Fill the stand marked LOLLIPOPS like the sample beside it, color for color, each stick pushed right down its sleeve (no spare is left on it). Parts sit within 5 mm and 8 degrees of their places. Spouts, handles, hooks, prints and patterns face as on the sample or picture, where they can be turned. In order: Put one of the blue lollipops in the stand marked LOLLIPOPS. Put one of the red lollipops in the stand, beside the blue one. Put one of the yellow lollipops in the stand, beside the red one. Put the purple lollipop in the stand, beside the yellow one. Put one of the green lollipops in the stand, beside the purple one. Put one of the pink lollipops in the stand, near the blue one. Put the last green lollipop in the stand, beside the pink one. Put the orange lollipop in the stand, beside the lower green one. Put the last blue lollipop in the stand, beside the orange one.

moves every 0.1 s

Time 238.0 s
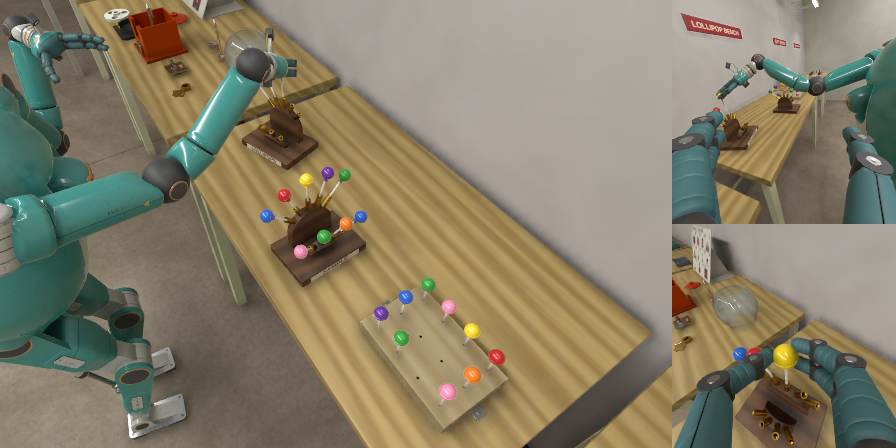C548 R461648519510551586599499489017t500482645i512516646m488517646e413653419 L340639512584507446446517418126t500575645i512426647m488426647e293700507

R500505500502500499500
R500508500502500499500
R500512501
R500514501
R500515500
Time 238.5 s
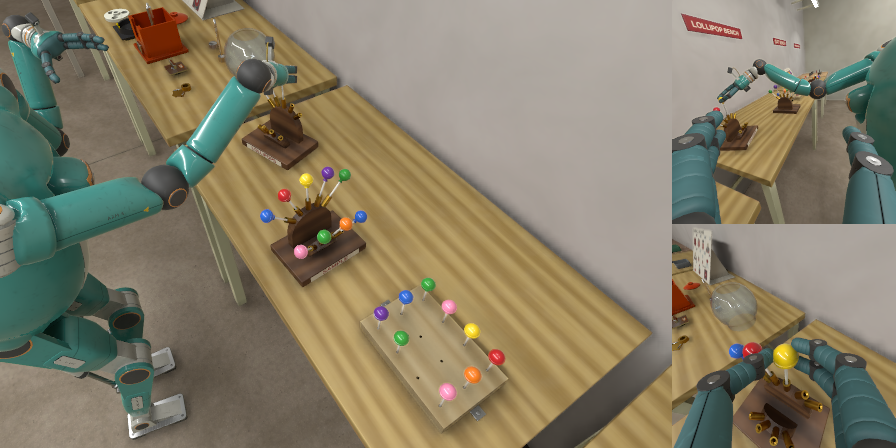C548 R461653520510548587599498489017t500482645i512516646m488517646e411658418 L340639512584507446446517418126t500575645i512426647m488426647e293700507

R501517499
R501517500
R501516500
hold
R501511499
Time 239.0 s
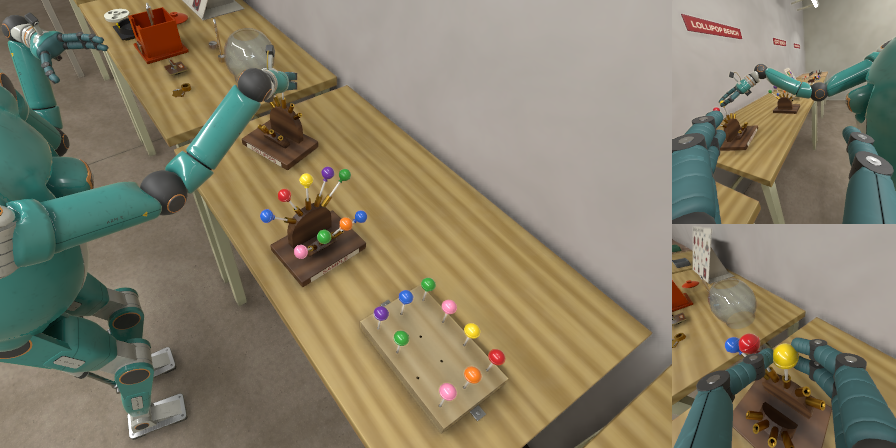C548 R460657520511547588599498489017t500482645i512516646m488516646e410661417 L339639511584507446446517418126t500575645i512426647m488426647e293700507

hold
hold
R501513500
R502516500
Rt500524489m500481492
R502516500
